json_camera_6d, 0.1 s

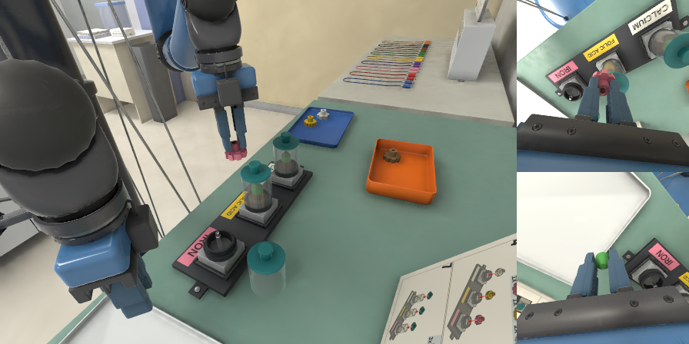R -142 143 321, 7 81 58, -32 -53 78, 20. L -43 -55 486, 11 84 53, 95 -24 19, 16. Base. Camera 403, -7 -81 -58
{"right": {"position": [-0.142, 0.143, 0.321], "rotation": [-0.944, 0.241, -0.227, -0.324, -0.532, 0.782], "gripper": 0.020}, "left": {"position": [-0.043, -0.055, 0.486], "rotation": [-0.287, -0.482, 0.828, 0.952, -0.239, 0.191], "gripper": 0.016}, "base": [0.000, 0.000, 0.000]}

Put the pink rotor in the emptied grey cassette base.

{"right": {"position": [-0.142, 0.143, 0.321], "rotation": [-0.944, 0.242, -0.226, -0.324, -0.532, 0.782], "gripper": 0.000}, "left": {"position": [-0.066, -0.021, 0.456], "rotation": [-0.290, -0.508, 0.811, 0.954, -0.223, 0.201], "gripper": 0.000}, "base": [0.000, 0.000, 0.000]}
